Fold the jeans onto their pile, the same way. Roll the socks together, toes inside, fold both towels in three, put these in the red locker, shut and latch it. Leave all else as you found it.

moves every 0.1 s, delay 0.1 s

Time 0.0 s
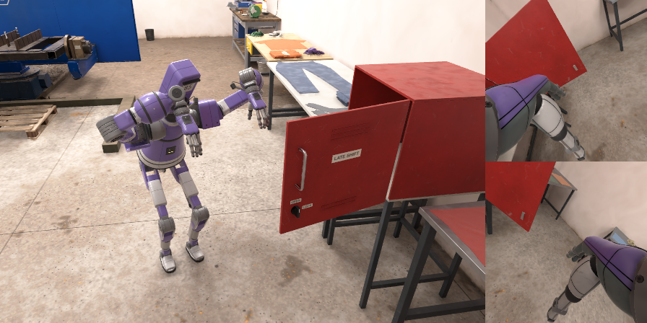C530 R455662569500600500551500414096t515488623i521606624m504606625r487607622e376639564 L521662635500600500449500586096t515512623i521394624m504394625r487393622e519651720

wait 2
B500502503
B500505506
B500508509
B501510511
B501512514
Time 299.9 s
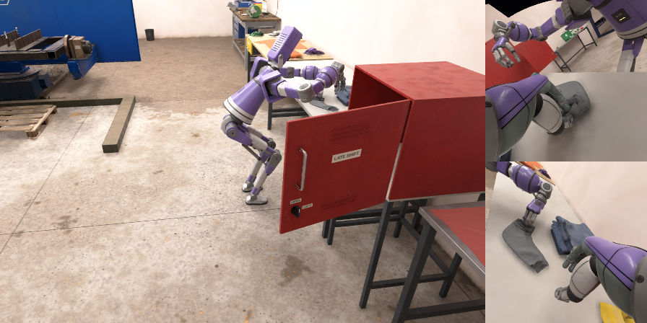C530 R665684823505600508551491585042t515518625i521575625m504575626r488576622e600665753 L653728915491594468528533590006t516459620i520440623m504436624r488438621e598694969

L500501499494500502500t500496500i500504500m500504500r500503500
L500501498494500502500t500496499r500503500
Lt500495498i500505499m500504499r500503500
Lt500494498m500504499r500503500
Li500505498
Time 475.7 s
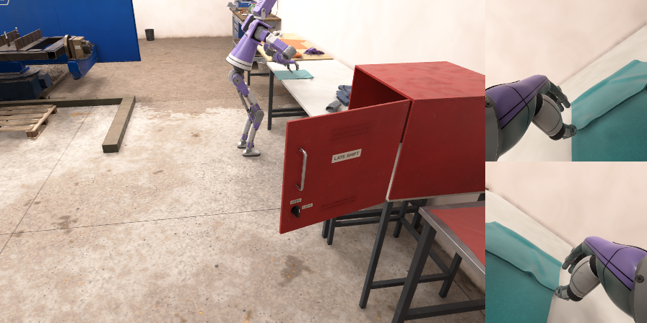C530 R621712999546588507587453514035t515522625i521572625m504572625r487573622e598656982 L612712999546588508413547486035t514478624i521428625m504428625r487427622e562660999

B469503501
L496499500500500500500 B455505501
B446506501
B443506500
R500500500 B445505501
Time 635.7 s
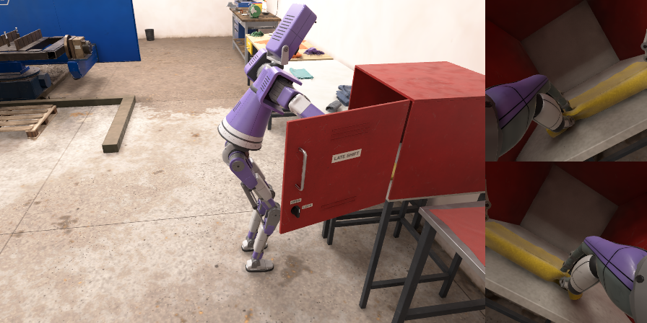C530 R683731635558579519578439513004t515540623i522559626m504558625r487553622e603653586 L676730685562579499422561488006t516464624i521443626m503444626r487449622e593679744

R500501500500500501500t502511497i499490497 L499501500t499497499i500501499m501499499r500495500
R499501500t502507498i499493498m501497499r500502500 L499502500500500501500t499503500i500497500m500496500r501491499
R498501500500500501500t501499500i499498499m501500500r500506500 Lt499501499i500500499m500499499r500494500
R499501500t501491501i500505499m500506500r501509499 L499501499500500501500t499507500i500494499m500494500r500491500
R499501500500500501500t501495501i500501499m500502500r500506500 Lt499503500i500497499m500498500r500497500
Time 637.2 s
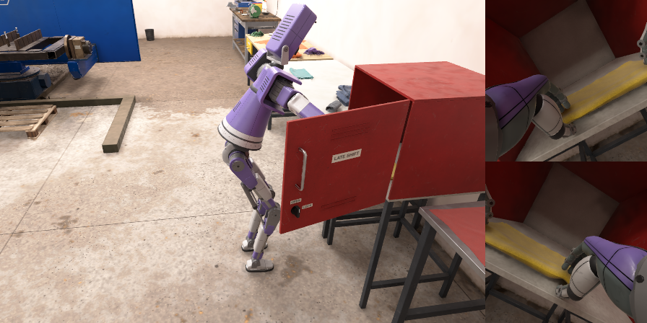C530 R674730633553583519582445513033t515523624i521571625m504571625r487571622e598648580 L666729684556583498418556487034t514477624i521429625m504429625r487428622e591679749

R489480499499500504500t500497500i500503500m500503500r500503500 L488481502499500504500t501503500i500497500m500497500r500497500
R488480500499500505500 L488481501499500505500
R488480499500500505500t500497500i500503500m500503500r500503500e491482489 L488481501500500505500t500503500i500497500m500497500r500497500e504492510
R489480499500500505500 L488480501500500505500t500503500
R489480499499500505500t500497500i500503500m500503500r500503500 L488480502499500505500t500503500i500497500m500497500r500497500
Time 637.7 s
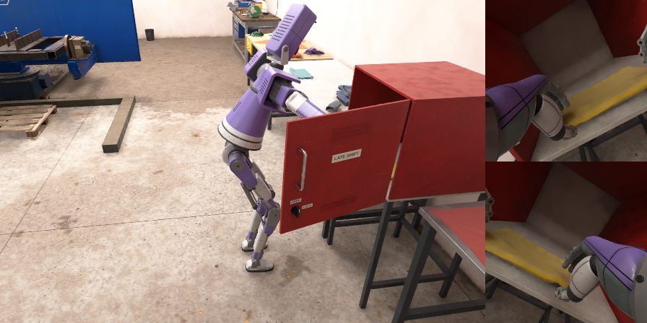C530 R668719633546587518587452513041t515519624i521575625m504575625r487576622e593639573 L659719685549587497414549487042t515481624i521425625m504424625r487424622e592676755

R489483500499499504500 L489482501499500504500
R493489500 L494488501
R498496500500500501500m500501500 L498496500500500501500t500501500
hold
hold
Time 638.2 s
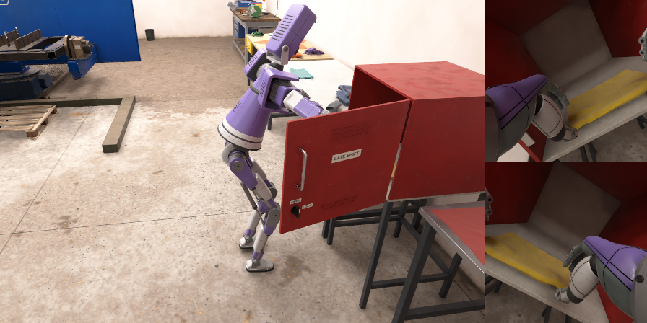C530 R664713633542589517589456514046t515516624i521577625m504578625r487578622e590636570 L655713685545589496411544486047t515484624i521423625m504422625r487422622e592675757

B499500500
B490503500
B476507500
B463510500
B455512500
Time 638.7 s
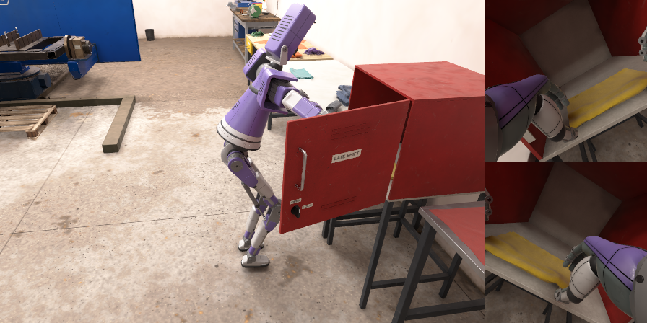C530 R658714634541590517589457514046t515516624i521577625m504578625r487578622e581636571 L650714686545589496411544486047t515484624i521423625m504422625r487422622e583675758

B458512500
B471509500
B487504500
hold
B503500500
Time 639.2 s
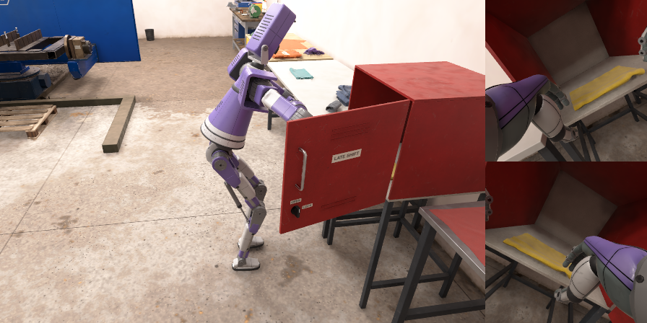C530 R641713636542589517589456514046t515516624i521577625m504578625r487578622e567636573 L632713688545589496412545486047t515484624i521423625m504422625r487422622e570675759

B502502500
B500504500
B500505500
B500506500
B500507500
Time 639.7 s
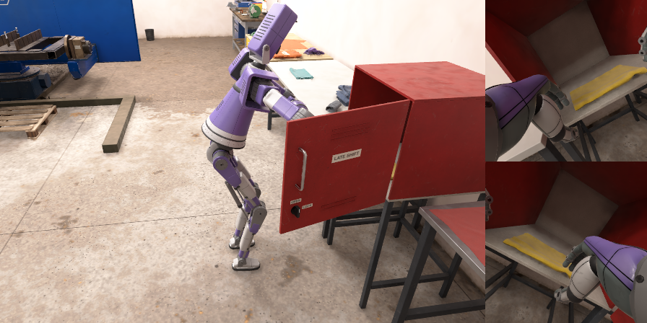C530 R642713637542589517589456514046t515516624i521577625m504578625r487578622e568636575 L633713690545589496411544486047t515484624i521423625m504422625r487422622e570675761

B500509500
B500510500
R500500500 B500511500
B500511500
B500512501
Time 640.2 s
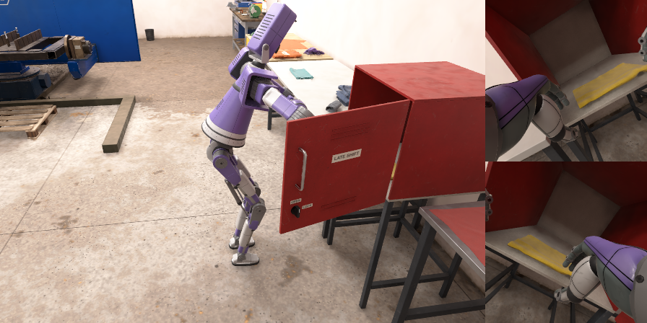C530 R641713642542589517589456514046t515516624i521577625m504578625r487578622e567636580 L633713695545589496411544486047t515484624i521423625m504422625r487422622e569675767

B500513501
B501514500
B501516500
B501517500
B500518500
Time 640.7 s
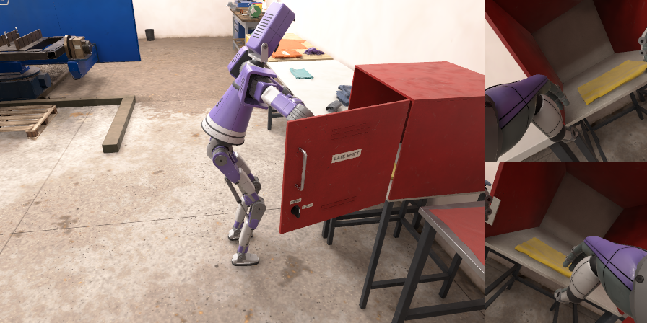C530 R640713650541589517589456514046t515516624i521577625m504578625r487578622e566636588 L632713702545589496411544486047t515484624i521423625m504422625r487422622e568675775

B500519500
B501520500
B501520500
B501521500
B501522501
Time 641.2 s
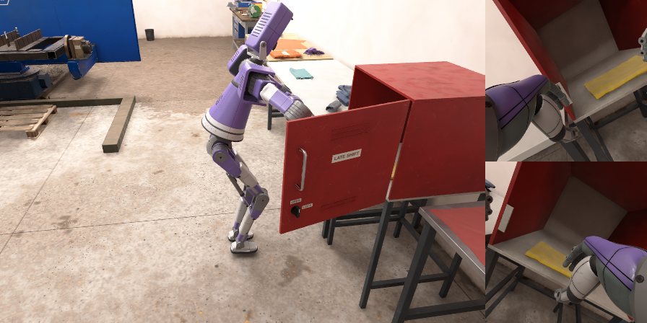C530 R639713660541589517589456514046t515516624i521577625m504578625r487578622e565636599 L631713713545589496411544486047t515484624i521423625m504422625r487422622e567675785

B501524501
B500525500
B500525500
B501526500
B501527500
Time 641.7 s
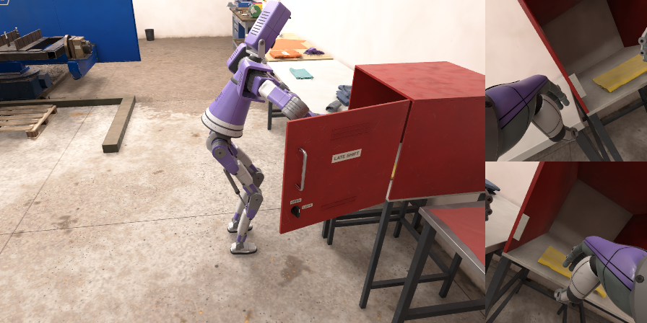C530 R637713673541589517589456514046t515516624i521577625m504578625r487578622e563636612 L629713726545589496411544486047t515484624i521423625m504422625r487422622e565675798

B501528500
B501529501
B501529501
B501530500
B501531500
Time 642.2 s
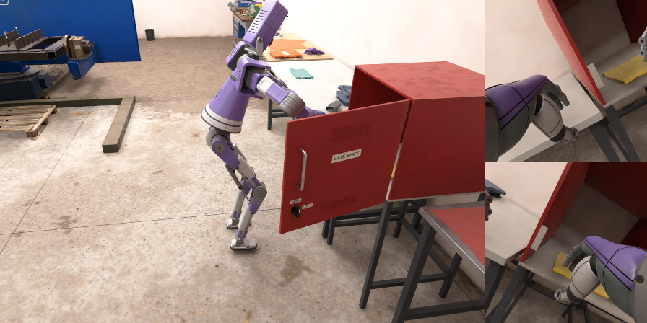C530 R635713689541589517589456514046t515516624i521577625m504578625r487578622e561636628 L627713741545589496411544486047t515484624i521423625m504422625r487422622e563675814

B501532500
B501533500
B501534500
B501534501
B501535501
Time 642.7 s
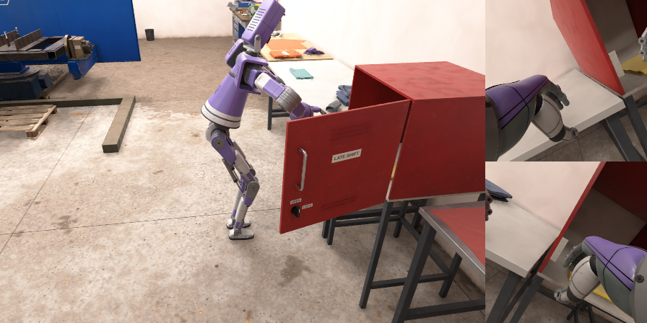C530 R633713706541589517589456514046t515516624i521577625m504578625r487578622e559636645 L625713758545589496411544486047t515484624i521423625m504422625r487422622e561675831

B501535501
B501535500
B501537500
B501537500
B501538501
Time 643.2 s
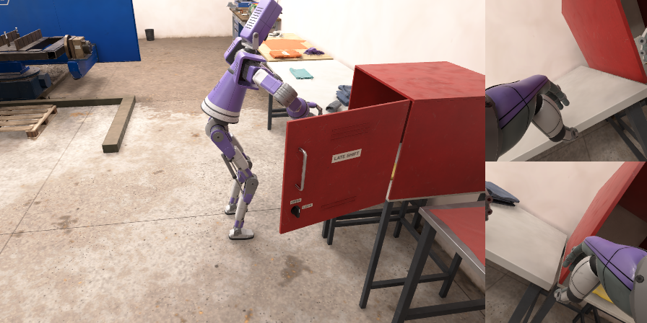C530 R631713725541589517589456514046t515516624i521577625m504578625r487578622e557636664 L622713777545589497411544486047t515484624i521423625m504422625r487422622e558675851

B502538501
B502539500
B501539500
B501540500
B501540501
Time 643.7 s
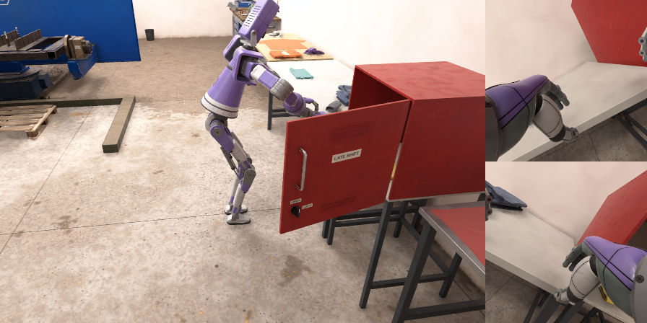C530 R628713746541589517589456514046t515516624i521577625m504578625r487578622e554636685 L619713798545589497411544485047t515484624i521423625m504422625r487422622e555675872

B501539501
B501541500
B502541500
B502542500
B501542501
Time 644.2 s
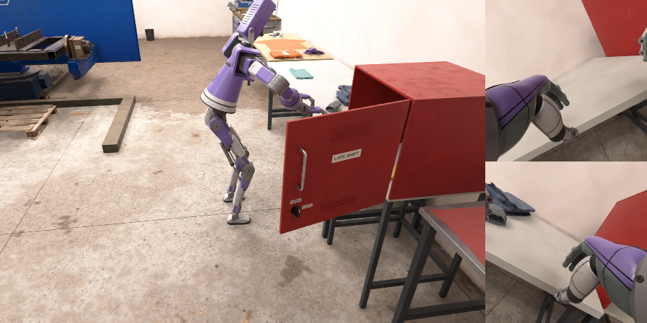C530 R625713767541589517589456515046t515516624i521577625m504578625r487578622e552636707 L616713820545589497412544485047t515484624i521423625m504422625r487422622e552675893

B501541501
B501542501
B502542500
B502542500
B501543500
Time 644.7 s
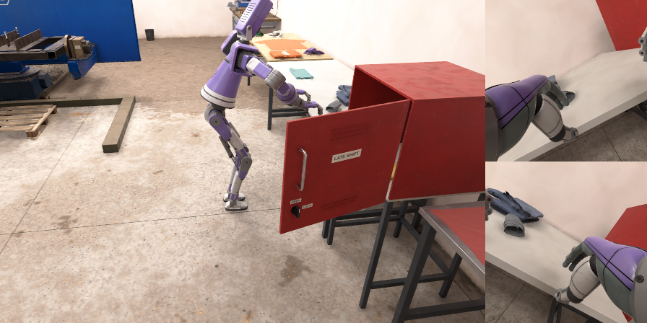C530 R622713790541589517589456515046t515516624i521577625m504578625r487578622e549636729 L613713842545589497412544485047t515484624i521423625m504422625r487422622e549675916

B501542501
B501543501
B501543500
B502543500
B502542500
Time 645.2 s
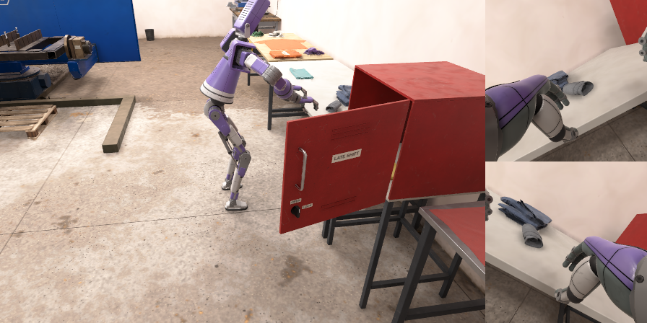C530 R619713813541589518589456515046t515516624i521577625m504578625r487578622e546636752 L610713865545589497412544485047t515484624i521423625m504422625r487422622e546675938

B501542501
B501543501
B501542501
B502542500
B502541500
